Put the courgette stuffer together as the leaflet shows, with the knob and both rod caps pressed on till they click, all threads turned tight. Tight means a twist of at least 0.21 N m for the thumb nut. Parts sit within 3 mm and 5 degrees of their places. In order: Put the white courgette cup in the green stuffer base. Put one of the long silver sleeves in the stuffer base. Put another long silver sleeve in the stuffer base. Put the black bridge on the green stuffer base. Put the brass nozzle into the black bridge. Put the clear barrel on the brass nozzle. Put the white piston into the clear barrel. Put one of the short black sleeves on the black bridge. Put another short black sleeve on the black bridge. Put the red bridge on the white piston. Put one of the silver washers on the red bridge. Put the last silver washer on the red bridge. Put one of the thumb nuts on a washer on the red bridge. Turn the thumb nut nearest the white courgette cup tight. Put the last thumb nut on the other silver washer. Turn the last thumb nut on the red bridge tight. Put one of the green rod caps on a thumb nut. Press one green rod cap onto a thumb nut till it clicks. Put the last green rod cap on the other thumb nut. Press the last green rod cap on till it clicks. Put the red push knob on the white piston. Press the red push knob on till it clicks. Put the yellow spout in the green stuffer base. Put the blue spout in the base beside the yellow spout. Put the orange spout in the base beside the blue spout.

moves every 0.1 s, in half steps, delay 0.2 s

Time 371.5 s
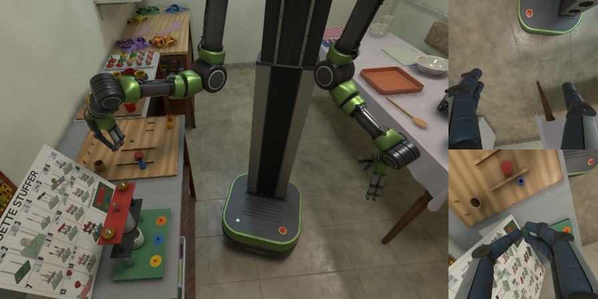C545 R399645401501600500597499475003t500489645i512511646m488508646e482607451 L637698400500600500526500597126t500575645i512426647m488426647e591606450

R557440385498474500500
R557444385498474500500
R558448383498474498500
R555464389498476498500
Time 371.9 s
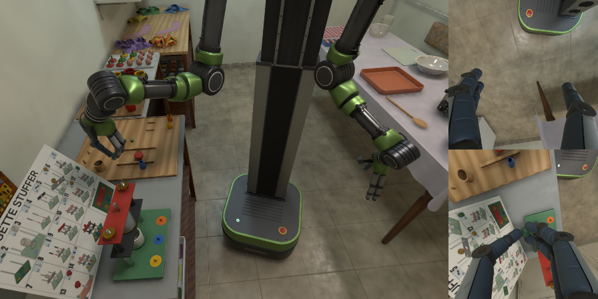C545 R408635382501600500599499490003t500489645i512511646m488508646e479605444 L637698400500600500526500597126t500575645i512426647m488426647e591606450

R549480399498478498500
R535504430
R521522461498490500500
R511524487
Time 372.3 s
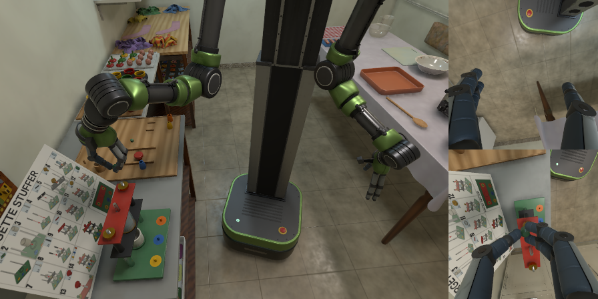C545 R416630364502600500600498503003t500489645i512511646m488508646e477603434 L637698400500600500526500597126t500575645i512426647m488426647e591606450

hold
R502504500
hold
hold
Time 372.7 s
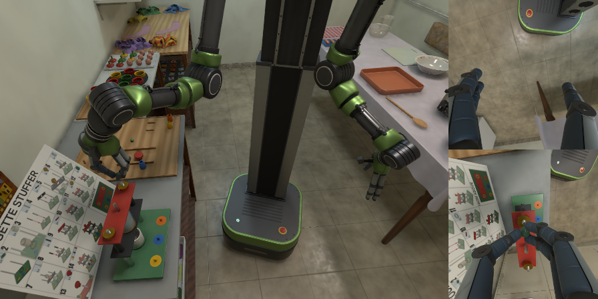C545 R418633361502600499600498506003t500489645i512511646m488508646e478602433 L637698400500600500526500597126t500575645i512426647m488426647e591606450

hold
R500514502500500498500
R500528502
R500534502
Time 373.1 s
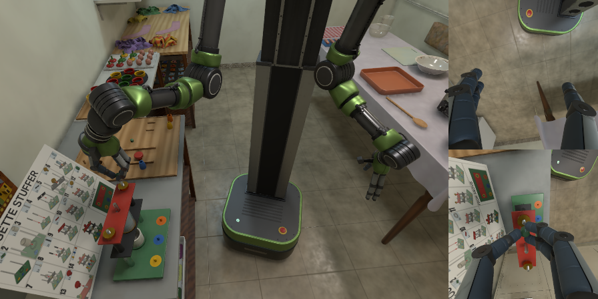C545 R418633360502600499600498506003t500489645i512511646m488508646e478602433 L637698400500600500526500597126t500575645i512426647m488426647e591606450

R502532502500500498500
R502526502
R502520502
R500512502
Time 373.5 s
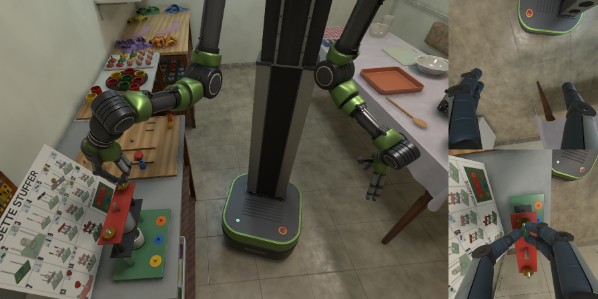C545 R418639360503600499600497506003t500489645i512511646m488508646e478602433 L637698400500600500526500597126t500575645i512426647m488426647e591606450

hold
hold
hold
hold
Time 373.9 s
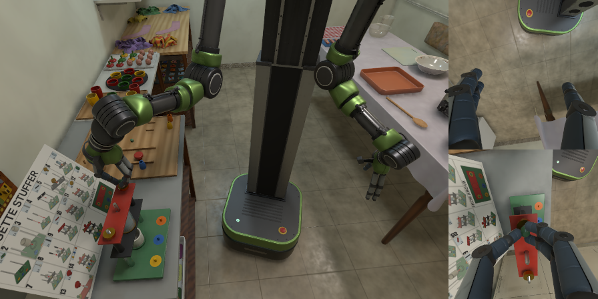C545 R418641360504600499600496506003t500489645i512511646m488508646e478602434 L637698400500600500526500597126t500575645i512426647m488426647e591606450

R502502502
R502506502
hold
hold
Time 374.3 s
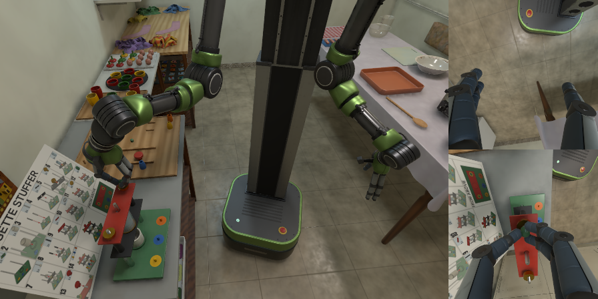C545 R418641360503600499600497506003t500489645i512511646m488508646e478603434 L637698400500600500526500597126t500575645i512426647m488426647e591606450

hold
Rt500505498i500494498m500496499
Rt500502499i500498499m500499499
Rt500499500i500501500m500501500
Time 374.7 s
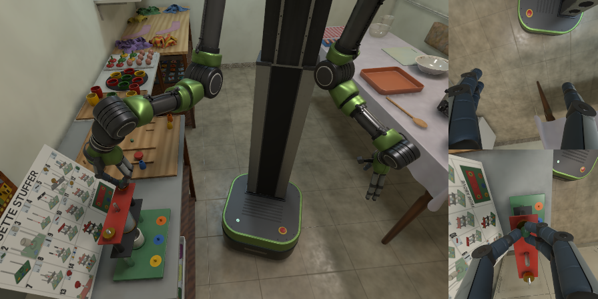C545 R418642360503600499600497506003t500489645i512510646m488508646e478603434 L637698400500600500526500597126t500575645i512426647m488426647e591606450

Rt500498500i500502500m500502500
Rt500497500i500503500m500503500
Rt500496500i500504500m500505500
Ri500504500
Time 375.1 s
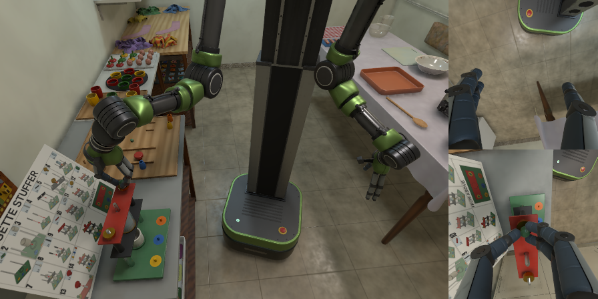C545 R418642360503600499600497506007t500487645i512512646m488510646e478603434 L637698400500600500526500597126t500575645i512426647m488426647e591606450

hold
Rt500499500m500503500
Rt500499500
hold
hold
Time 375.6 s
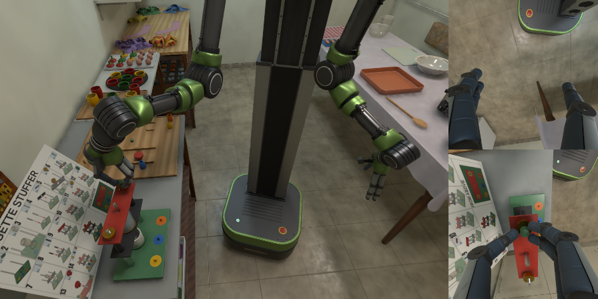C545 R418642360503600499600497506016t500483645i512517646m488516646e478603434 L637698400500600500526500597126t500575645i512426647m488426647e591606450

hold
Rt500499500
R500492500500500502500m500501500
R502480500502500504500
R508472503
R520468503502500504500
R528476506
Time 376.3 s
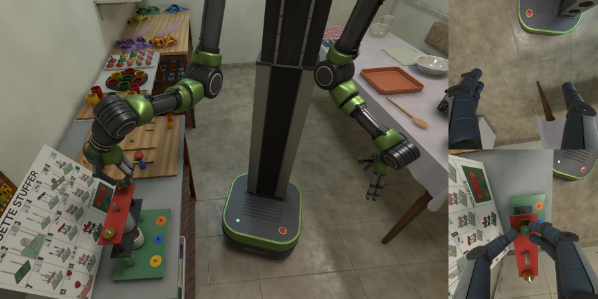C545 R418640360502600500600498506017t500482645i512517646m488517646e478603434 L637698400500600500526500597126t500575645i512426647m488426647e591606450

R532484506
R526492504500500502500
R518496503
hold
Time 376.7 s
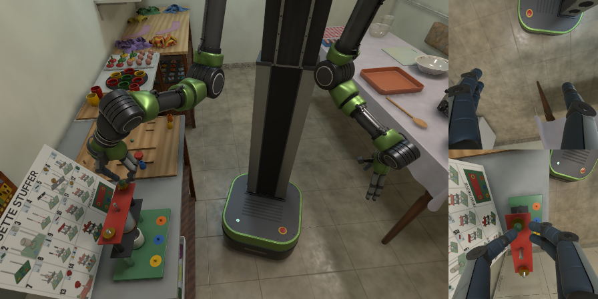C545 R422637361501600500600499506018t500482645i512517646m488517646e480603434 L637698400500600500526500597126t500575645i512426647m488426647e591606450

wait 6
R500500502
hold
hold
R500498502
hold
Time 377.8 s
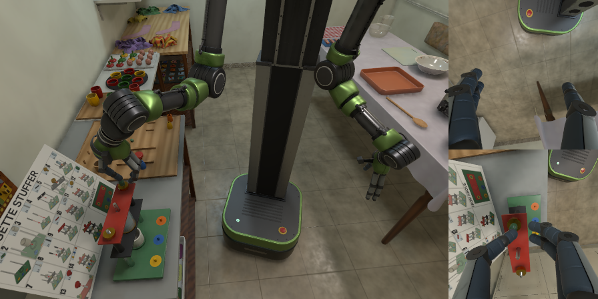C545 R423637361500600500600500506018t500482645i512517646m488517646e481603435 L637698400500600500526500597126t500575645i512426647m488426647e591606450

R500500502
R502508502
R502518502
R502528502
R502534504
R504544504t500499501
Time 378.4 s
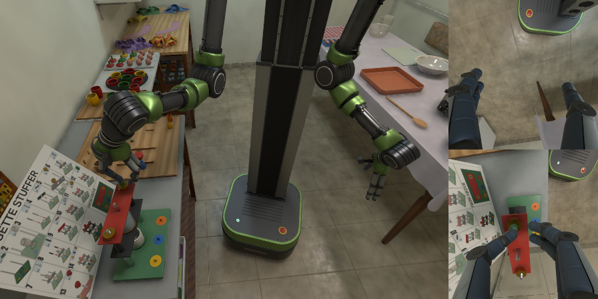C545 R423638361500600500600500506017t500483645i512517646m488517646e481603435 L637698400500600500526500597126t500575645i512426647m488426647e591606450

R504550502t500497502
R506550502t500496503
Rt500495504
Rt500494506
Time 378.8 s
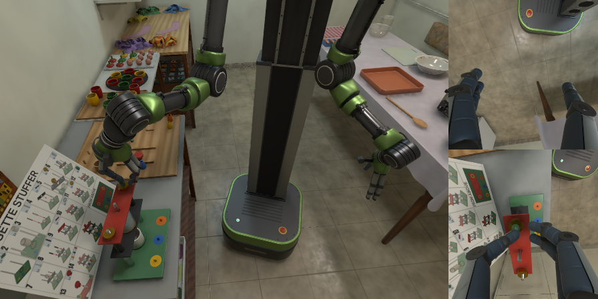C545 R423639361497600499600503506014t500486642i512517646m488517646e481603436 L637698400500600500526500597126t500575645i512426647m488426647e591606449

Rt500493506
Rt500491507
Rt500490507
Rt500489507
Rt500489507
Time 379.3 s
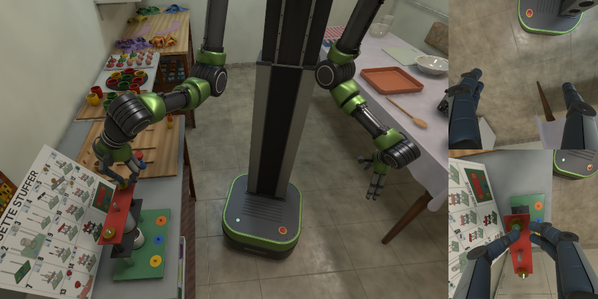C545 R422639361496600499600504506013t500487643i512517646m488517646e481604436 L637698400500600500526500597126t500575645i512426647m488426647e591606449

R506540502t500484506i500503500m500503500
R504522502t500483506
R502494504t500482505i500503500
R495458510503502492500t500483504
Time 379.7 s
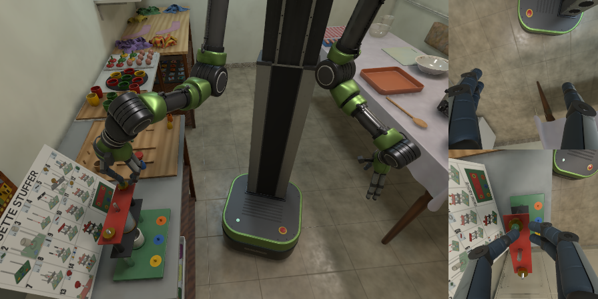C545 R423638361496600499600504506015t500485645i512517646m488517646e482604436 L638698401499600500526500597126t500575645i512426647m488426647e591606449

R484444535500506494500t500485503
R469452572500510496500t500499499
R461484610500514498500t500509497
R456512627500514498500t500511496
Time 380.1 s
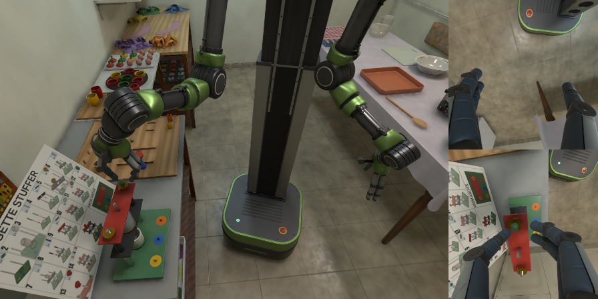C545 R423634362499600500600501505035t500468649i512520647m488520646e481604435 L637698400500600500526500597126t500575645i512426647m488426647e591606450

R453530631500516500500
R452540627500516500500
R452546625500516500500
R452550625500516500500t500501500
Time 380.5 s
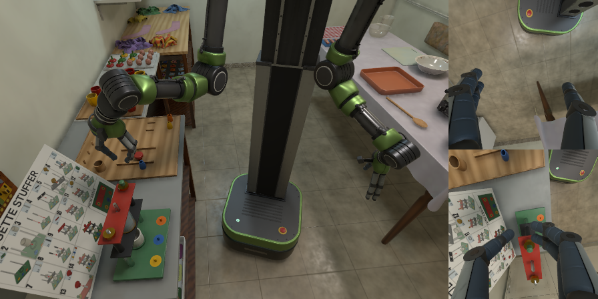C545 R416634381500600500600500497025t500477646i512520647m488520646e483606445 L637697400500600500526500597126t500575645i512426647m488426647e591606450

R454552627500516500500
R454554627502516502500
R454556627502518502500
R454556625502518502500
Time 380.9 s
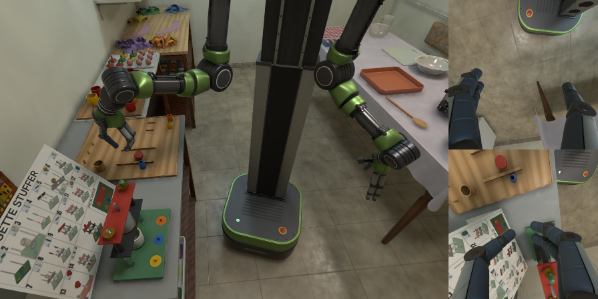C545 R408642401501600500599499488024t500479645i512520647m488520646e487608454 L637697400500600500526500597126t500575645i512426647m488426647e591606450

R454558623500516500500
R456560623500516500500
R454560621502516502500
R456562621502516502500
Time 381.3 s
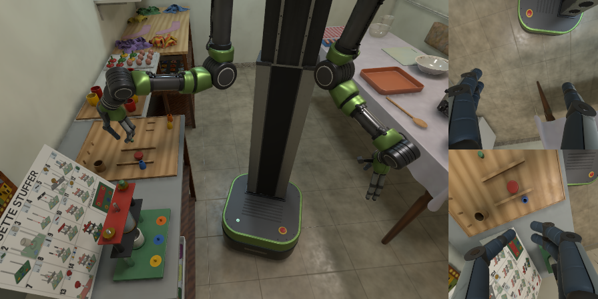C545 R399652423501600500597499478024t500479646i512520647m488520646e491608459 L637697400500600500526500597126t500575645i512426647m488426647e591606450

R456564621502516502500
R456566621500518502500
R456570617500518500500
R456572615502516500500
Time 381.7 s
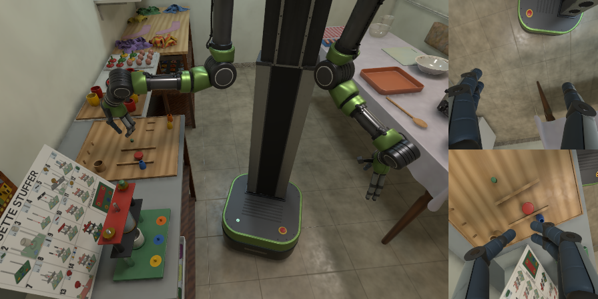C545 R391663443501600500595499469024t500479646i512520647m488520646e491608460 L637697400500600500526500597126t500575645i512426647m488426647e591606450

R459576608502516502500
R466578596502514502500
R473574572500512502500
R485564545
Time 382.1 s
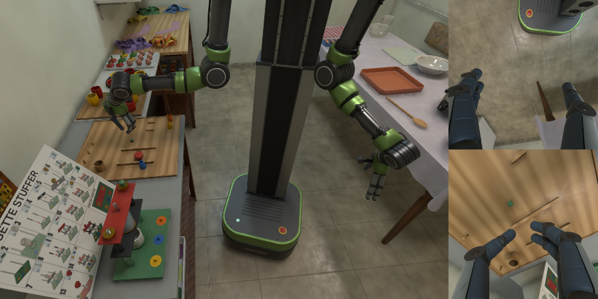C545 R385673459501600500592499461024t500479646i512520647m488520646e486608460 L637697400500600500526500597126t500575645i512426647m488426647e591606450

R495548522500506500500
hold
hold
hold
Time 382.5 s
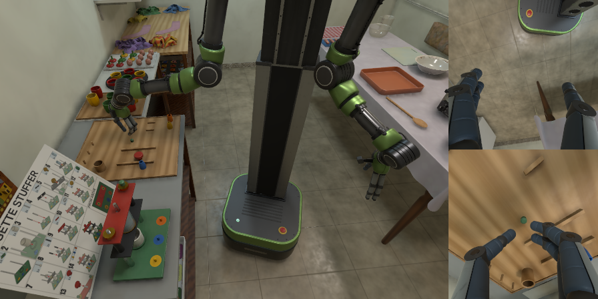C545 R381684468501600499590499456024t500479646i512520647m488520646e481607461 L637697400500600500526500597126t500575645i512426647m488426647e591606450

hold
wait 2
R500514500
R500530500
R500546500
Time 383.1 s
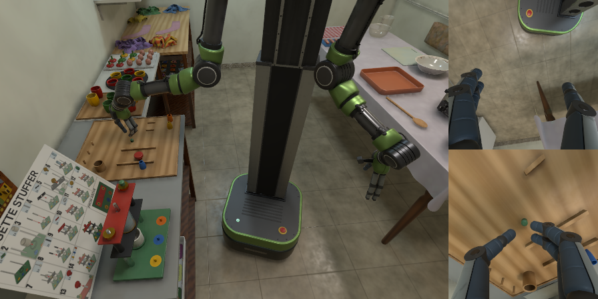C545 R381686469501600500589499455024t500479646i512520647m488520646e480607461 L637697400500600500526500597126t500575645i512426647m488426647e591606450

R502552500
R502548500
R502540500500498502500
R502526500
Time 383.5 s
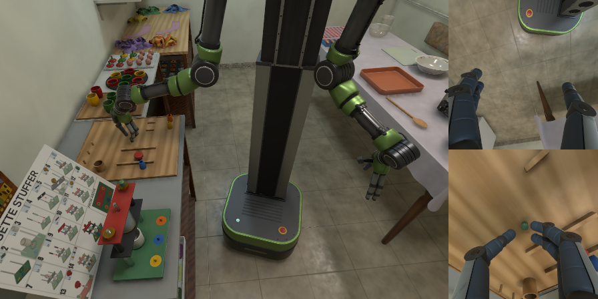C545 R381692469501600500589499455024t500479646i512520647m488520646e478607461 L637697400500600500526500597126t500575645i512426647m488426647e591606450

hold
hold
hold
hold
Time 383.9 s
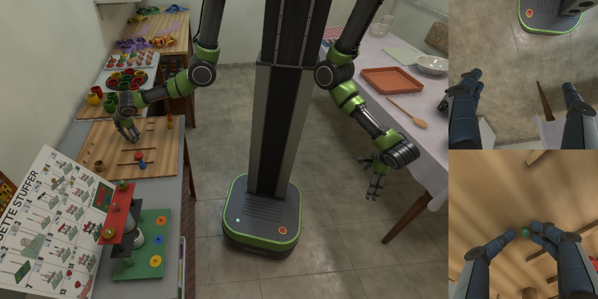C545 R381697468500600500590500456023t500479645i512520647m488520646e476606461 L637697400500600500526500597126t500575645i512426647m488426647e591606450

hold
Rt500504500i500496500m500496500
Rt500505500i500495500
Rt500505500m500496500
Rt500505500i500495500m500496500
Rt500505500i500495500m500496500
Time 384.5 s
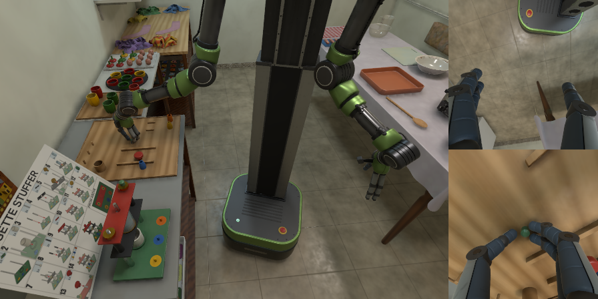C545 R381697469500600500590500456017t500482645i512517647m488517646e476606461 L637697400500600500526500597126t500575645i512426647m488426647e591606450

Rt500505500i500495500m500496500
Rt500505500i500495500m500496500
Rt500503500i500498500m500496500
Rt500500499i500500499m500495500
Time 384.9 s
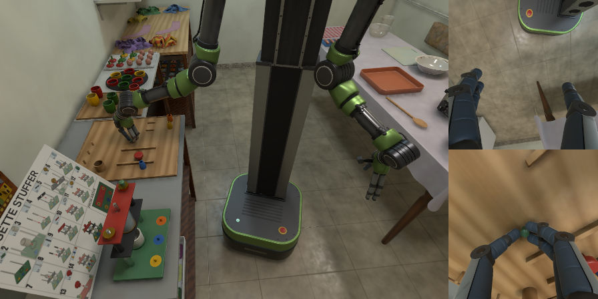C545 R381697468500600500590500456008t500487646i512512647m488513646e476606461 L637698400500600500526500597126t500575645i512426647m488426647e591606450

Rt500503499i500497499m500499500
Rt500506498i500494498m500498499
Rt500510497i500492498m500496498
Rt500510496i500492497m500495497
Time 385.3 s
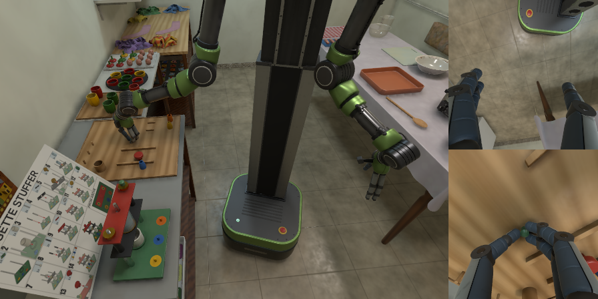C545 R381697468500600500590500456006t500487646i512511647m488511647e476606461 L637698400500600500526500597126t500575645i512426647m488426647e591606450

Rm500494497
hold
hold
R500478498
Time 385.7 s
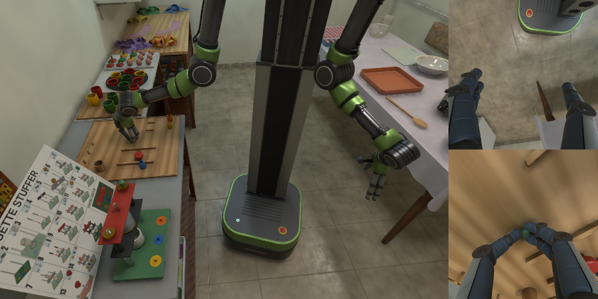C545 R381697468500600500590500456004t500490645i512510647m488510646e476606461 L637698400500600500526500597126t500575645i512426647m488426647e591606450

R501456492
R496434466500498500500
R496424436500494500500
R494420403500492500500
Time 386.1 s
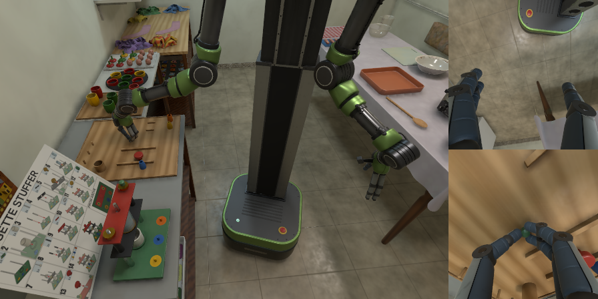C545 R381694468500600500590500456004t500490645i512510647m488510646e477606461 L637697400500600500526500597126t500575645i512426647m488426647e591606450

R497422386500492500500
R500426376500492500500
R504430372498492498500
R506432368498492498500
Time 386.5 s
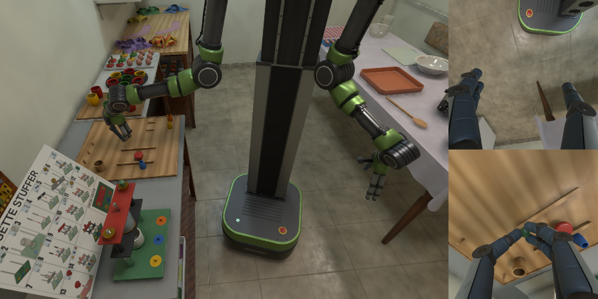C545 R380681453500600500591500459004t500490645i512510647m488510646e480607459 L637697400500600500526500597126t500575645i512426647m488426647e591606450

R510432368498490498500
R514434369498490500500
R518436369498490500500
R523438367498492500500
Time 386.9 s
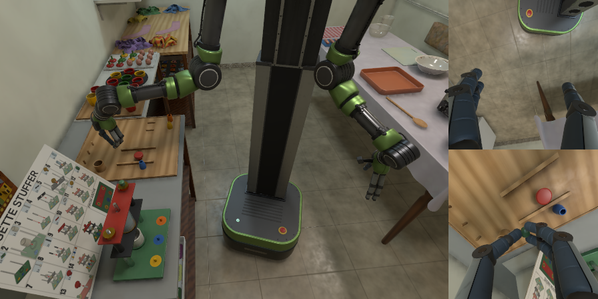C545 R381670431500600500593500464004t500490645i512510647m488510646e478606455 L637697400500600500526500597126t500575645i512426647m488426647e591606450

R523436367498492500500
R527438367498492498500
R531438368498492498500
R534440370498492498500
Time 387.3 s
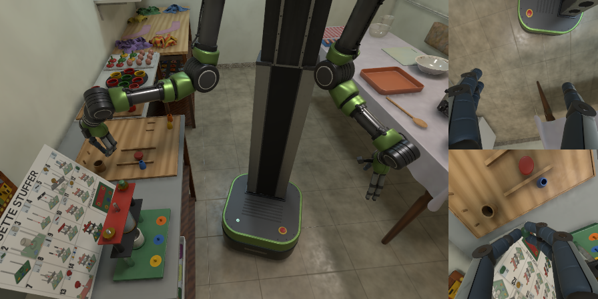C545 R384660409500600500595500469003t500490645i512510647m488510646e475605450 L637698400500600500526500597126t500575645i512426647m488426647e591606450

R538440370500490500500
R540442370500490500500
R544442371498490500500
R546444371498492500500
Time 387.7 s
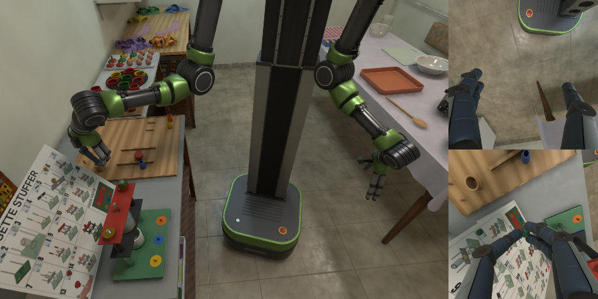C545 R390649385501600500597499474003t500490645i512510647m488510646e470602439 L637698400500600500526500597126t500575645i512426647m488426647e591606450

R550444371498492500500
R554446373498492498500
R556446373498490498500
R560450376
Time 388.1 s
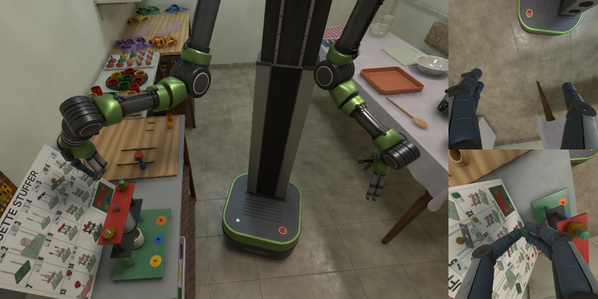C545 R397642366501600499598499478003t500490645i512510647m488510646e468599430 L637698400500600500526500597126t500575645i512426647m488426647e591606450

R564452376500490500500
R568454376500492500500
R572460378498490500500
R573470386498492500500
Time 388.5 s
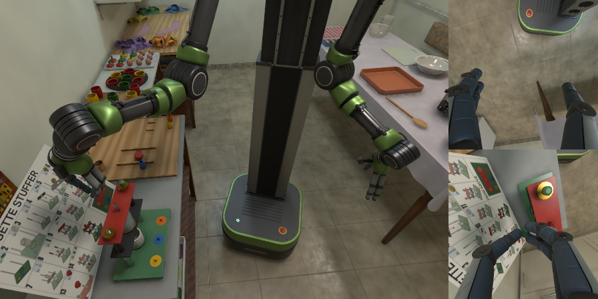C545 R406634346501600499599499483003t500490645i512510647m488510646e467593418 L637698400500600500526500597126t500575645i512426647m488426647e591606450

R569486400498492500500
R551506429
R531524460
R515524485500498498500
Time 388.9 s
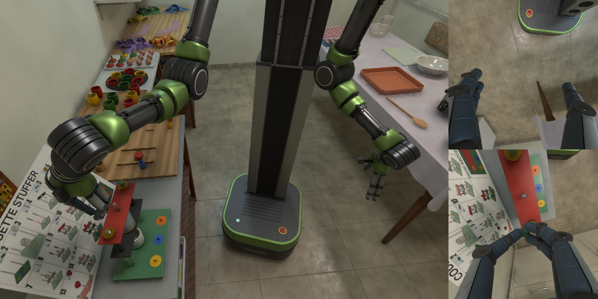C545 R417630327501600499599499488003t500490645i512510647m488510646e469585405 L637698400500600500526500597126t500575645i512426647m488426647e591606450

hold
hold
hold
hold
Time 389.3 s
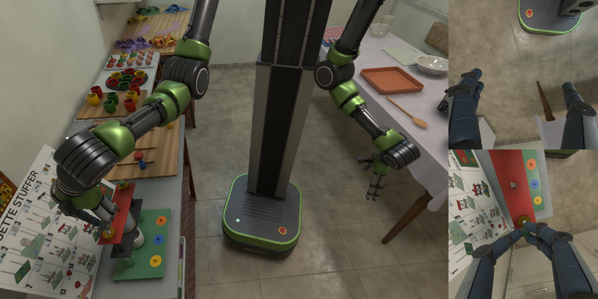C545 R420633323502600499599498489003t500490645i512510647m488510646e470583402 L637698400500600500526500597126t500575645i512426647m488426647e591606450

R500514502498500500500
R500528502498500498500
R500536502
R500532502498500498500
R500526502
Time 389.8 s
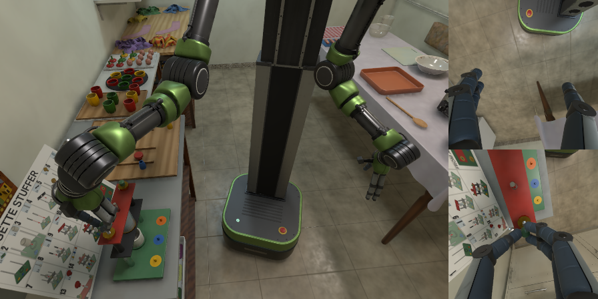C545 R420635323502600499599498489003t500490645i512510647m488510646e470583402 L637698400500600500526500597126t500575645i512426647m488426647e591606450

R500520502
R502512502
hold
hold
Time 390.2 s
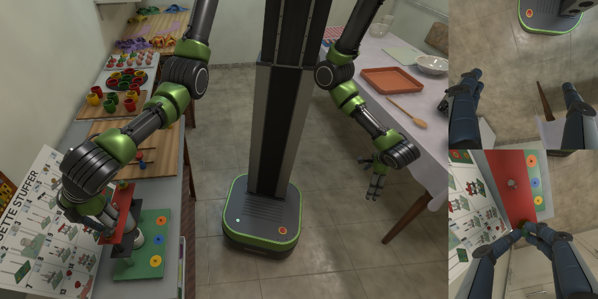C545 R420640323503600498599496489003t500490645i512510647m488510646e470583402 L637698400500600500526500597126t500575645i512426647m488426647e591606450

Rt500507498i500492497m500494498
hold
R500498502
R500500502
